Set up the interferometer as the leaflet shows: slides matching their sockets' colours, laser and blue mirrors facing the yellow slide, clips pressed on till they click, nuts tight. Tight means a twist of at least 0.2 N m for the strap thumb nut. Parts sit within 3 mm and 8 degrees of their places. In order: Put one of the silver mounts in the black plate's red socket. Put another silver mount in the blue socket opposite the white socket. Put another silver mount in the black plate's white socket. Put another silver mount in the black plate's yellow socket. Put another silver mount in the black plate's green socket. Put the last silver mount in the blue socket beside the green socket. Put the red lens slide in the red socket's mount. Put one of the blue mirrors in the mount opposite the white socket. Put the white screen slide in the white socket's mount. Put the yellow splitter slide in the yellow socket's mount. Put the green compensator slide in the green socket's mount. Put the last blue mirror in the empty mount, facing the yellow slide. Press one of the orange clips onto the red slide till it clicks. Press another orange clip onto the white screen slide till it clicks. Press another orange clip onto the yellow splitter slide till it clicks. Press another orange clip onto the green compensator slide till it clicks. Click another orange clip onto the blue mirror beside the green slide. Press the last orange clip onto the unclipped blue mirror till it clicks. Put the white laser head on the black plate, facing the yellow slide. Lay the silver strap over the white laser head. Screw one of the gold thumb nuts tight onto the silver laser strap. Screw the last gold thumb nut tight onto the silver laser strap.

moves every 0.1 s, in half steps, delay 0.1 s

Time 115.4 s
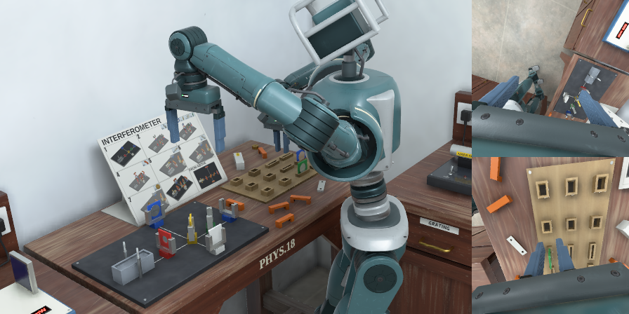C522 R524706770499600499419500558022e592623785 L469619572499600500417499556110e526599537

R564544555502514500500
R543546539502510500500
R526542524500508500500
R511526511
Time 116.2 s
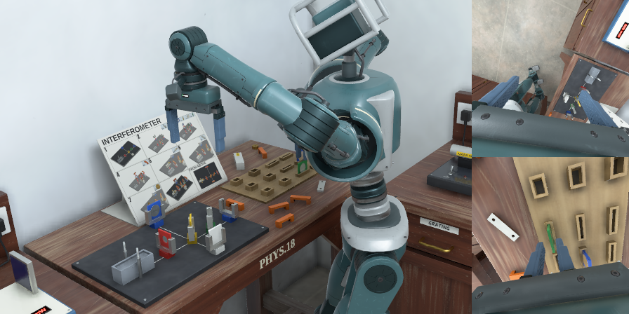C522 R539719783499600499426500567022e600618781 L469619572499600500417499556110e526599537

R500524502502502498500
R498542502
R498530502
R500510502
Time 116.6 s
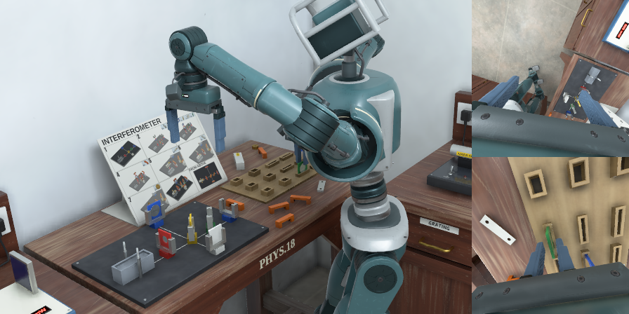C522 R539725783500600500427500568022e597620783 L469619572499600500417499556110e526599537

R500500500
hold
R500500500500500500478
R500500500
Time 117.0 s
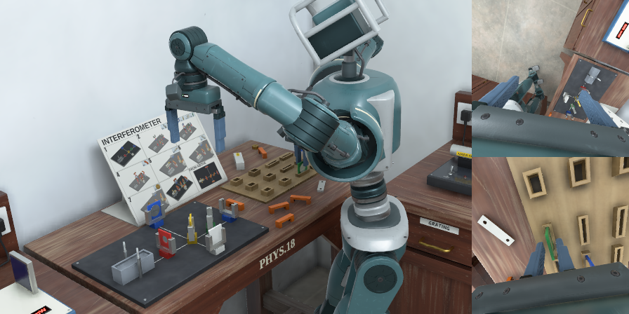C522 R539725784500600501427500568022e596620783 L469619572499600500417499556110e526599537

hold
hold
hold
hold
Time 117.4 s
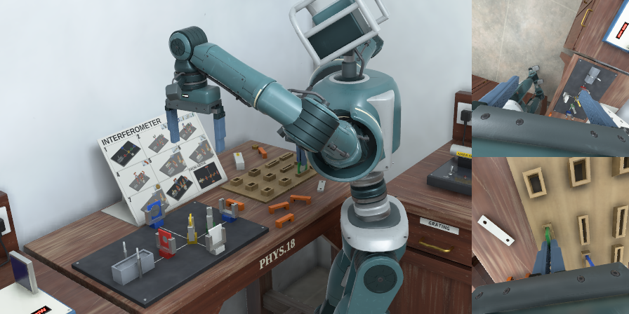C522 R539725784500600500427500568004e596620783 L469619572499600500417499556110e526599537

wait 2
R496466496500496500500
R491428491500492500500e536484479
R481404481500488502500e540484475
R470398470500484500500e525490484
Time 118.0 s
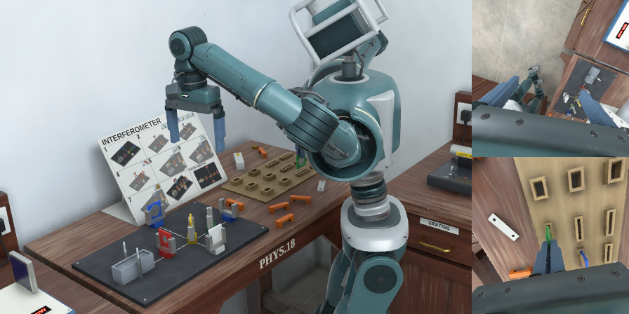C522 R538715782500600501424499565004e599618781 L469619572499600500417499556110e526599537

R447414454500480500500
R426440438498480500500
R413470427498480498500
R408490419500480500500
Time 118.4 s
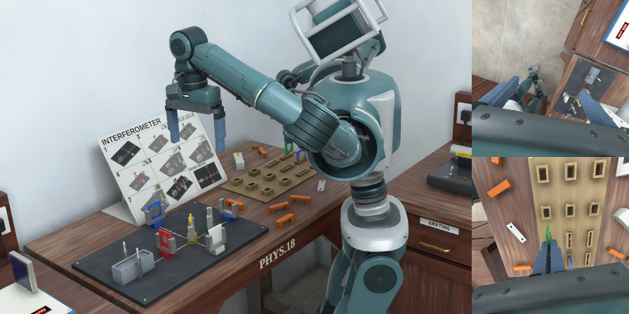C522 R525698772500600500416499554004e598619782 L469619572499600500417499556110e526599537

R412500411500480500500
R421500404500480500500
R429500398500480502500
R436500393500480502500
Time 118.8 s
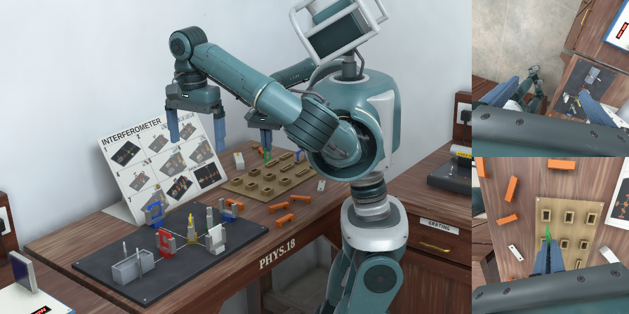C522 R506698752500600501409500540004e573633792 L469619572499600500417499556110e526599537

R444500389500480500500e363562484
R446500388500480500500e362554468
R442498391500480500500
R438500393498480500500
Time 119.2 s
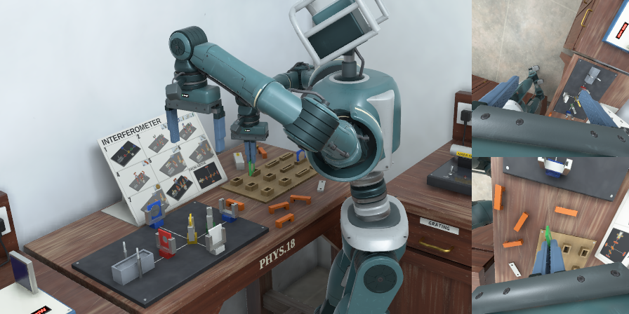C522 R493698729500600501403500526004e543647789 L469619572499600500417499556110e526599537

R434500397498480502500
R427500398500480502500
R425500400500480502500
R427502404500480500500
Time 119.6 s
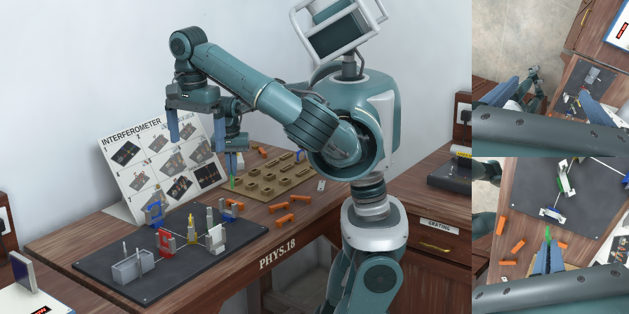C522 R478697707500600501401500511004e516655773 L469619572499600500417499556110e526599537

R434512415498482502500
R445522428498484502500
R460526447498488502500
R473528464500492502500
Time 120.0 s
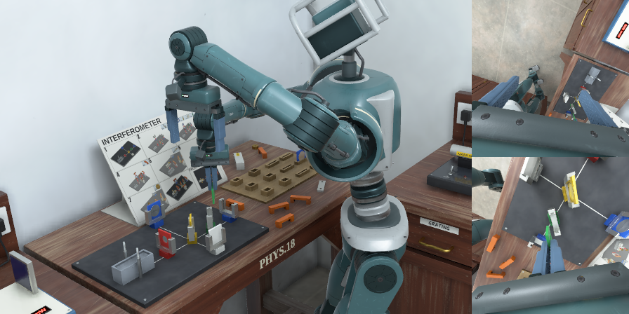C522 R464700689500600501400500499004e501657756 L469619572499600500417499556110e526599537

R485524483500496502500
R496516496
R500508500
hold
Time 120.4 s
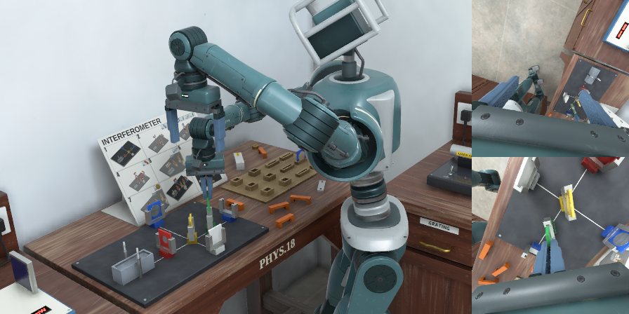C522 R462705686499600501400499496004e498659751 L469619572499600500417499556110e526599537

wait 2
R500502500
R500506500500498498500
R500510500
R500512500
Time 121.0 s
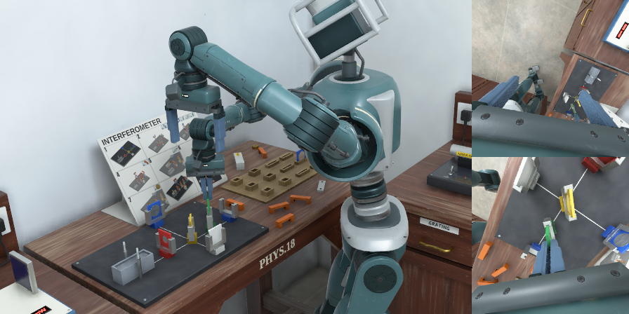C522 R461706686500600501400500496004e498659751 L469619572499600500417499556110e526599537

R500512500
R500510500
R500510500
R500512500
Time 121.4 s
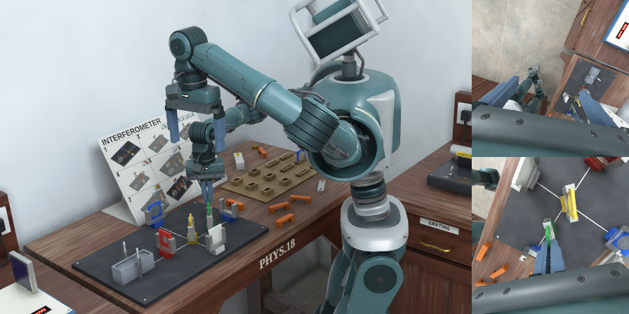C522 R461708686500600501400500495004e499660750 L469619572499600500417499556110e526599537

R500512500
R500512500
R500512500
R500512500
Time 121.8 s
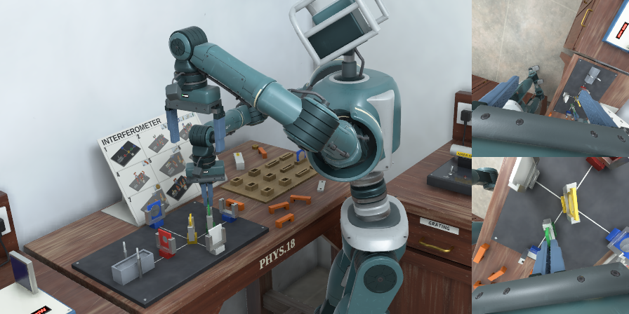C522 R461711686500600501400500495004e499661750 L469619572499600500417499556110e526599537

R500510500
R500510500
R500510500
R500512500
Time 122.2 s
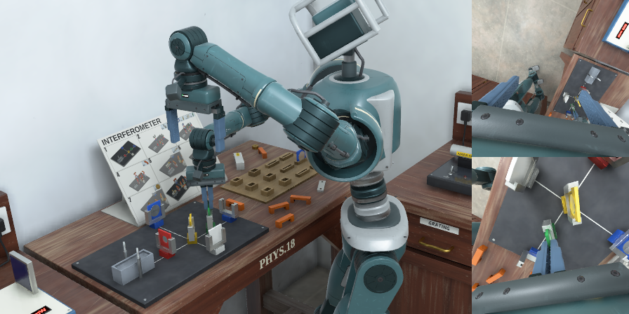C522 R461713686500600501400500495004e499663750 L469619572499600500417499556110e526599537

R500512500
R500512500
R500508500
hold
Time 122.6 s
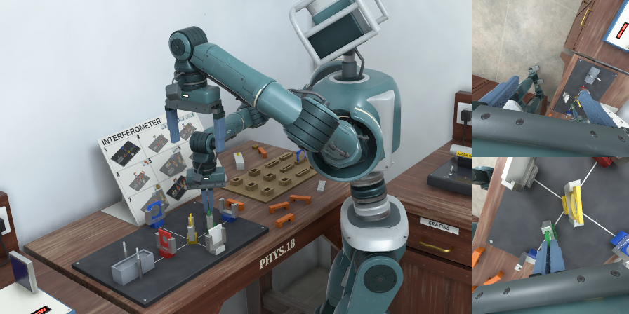C522 R461716686500600501400500495004e500664750 L469619572499600500417499556110e526599537

hold
R502504500498500500518
hold
hold
hold
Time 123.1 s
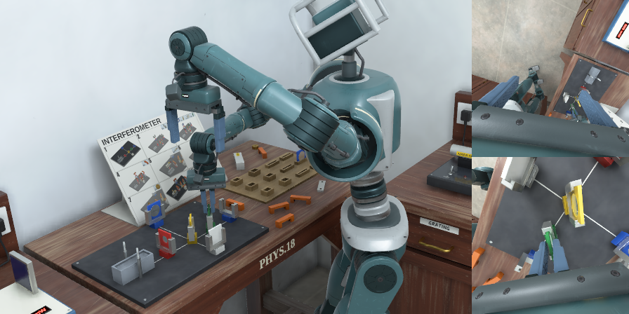C522 R462716686500600501400500495015e500664750 L469619572499600500417499556110e526599537

hold
hold
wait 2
R500466504500502500500
R505432510500506500500
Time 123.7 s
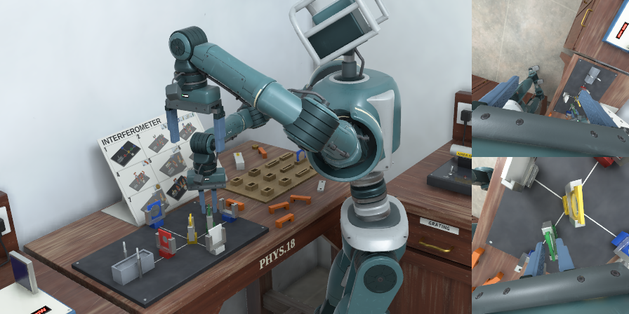C522 R462716686500600500400500495022e500664751 L469619572499600500417499556110e526599537

R518416529500510500500
R530420552502514500500
R544444578500516500500
R555474594500518498500
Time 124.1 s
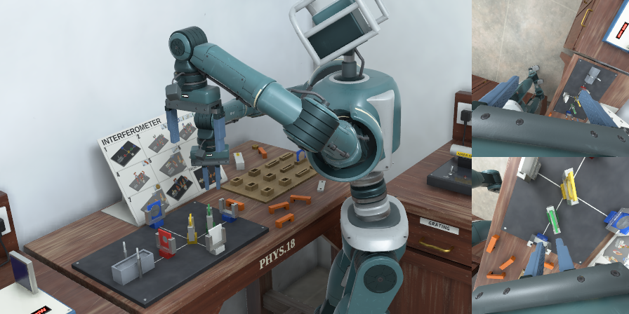C522 R467698694499600501400499504022e502657757 L469619572499600500417499556110e526599537

R562492603500518498500
R562498603500518498500
R562500603500516498500
R562502603500516498500
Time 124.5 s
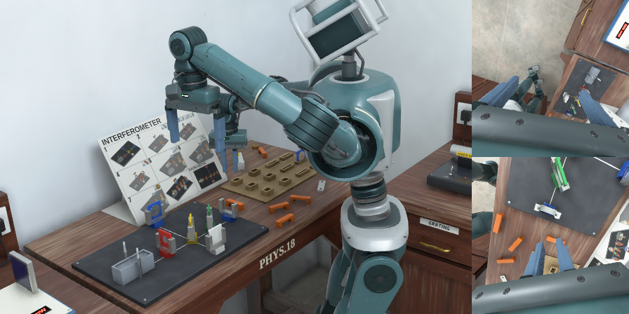C522 R480696716500600500401500517022e519654776 L469619572499600500417499556110e526599537

R562502603502518500500
R562500603502518500500
R562500603500516498500
R563502601500516498500
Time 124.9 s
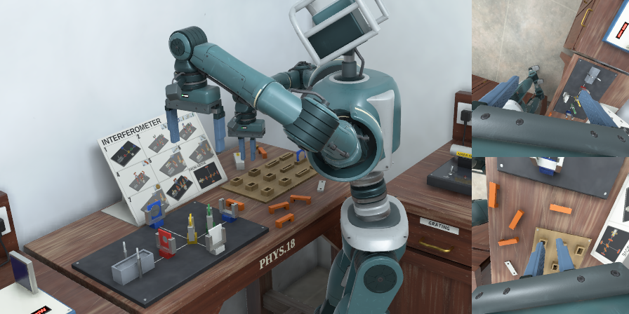C522 R494696738499600501404499529022e545647789 L469619572499600500417499556110e526599537

R561504601500516500500
R561506601500516500500
R562510603500516498500
R560514603500518498500e596444477
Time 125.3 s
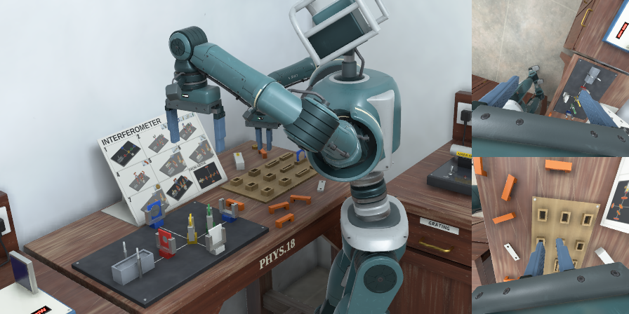C522 R508698760500600500409500541022e573633792 L469619572499600500417499556110e526599537

R561516601502518500500e584454472
R561518601502516500500e572460471
R561522601500516500500e554468474
R561528599500518500500e542476477
